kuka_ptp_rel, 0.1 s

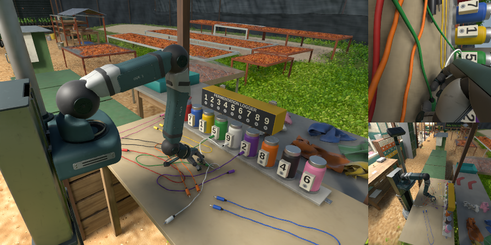R joints -4 70 120 -64 -55, 532 17 861, 47 -46 -75, 71 71 1, 12, tips 17 28 106, 17 66 107, 6 44 75. Torso joints 820. Base. Camera 5 -672 1540, 46 76 -46, 85 -52 0

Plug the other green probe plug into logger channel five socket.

PTP_REL {A1 0.87, A2 -0.05, A3 -0.96, A4 1.00, A5 -0.32}
GRIP(12.1)
